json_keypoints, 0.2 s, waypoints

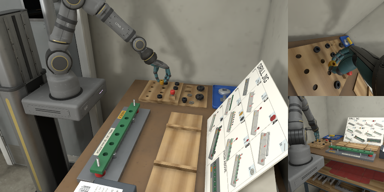R 466 199 72, 0 0 -100, 94 33 0, 17, tips 13 24 104, 20 54 105, 5 54 105. Base. Camera 666 -793 534, -25 84 -48, 96 26 -4
{"arm": {"points": [465.9, 198.1, 192.1, 448.3, 192.4, 72.1, 483.4, 204.7, 72.1], "thumb": [13.1, 23.9, 104.2], "index": [19.7, 53.9, 105.0], "middle": [5.1, 53.7, 105.4]}, "base": [0.0, 0.0, 0.000]}

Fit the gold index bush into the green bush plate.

{"arm": {"points": [450.3, 134.3, 218.4, 439.9, 130.3, 98.5, 460.1, 138.1, 98.4], "thumb": [14.1, 35.9, 100.7], "index": [19.0, 49.2, 103.8], "middle": [4.8, 46.5, 102.6]}, "base": [-0.1, 0.1, 0.000]}
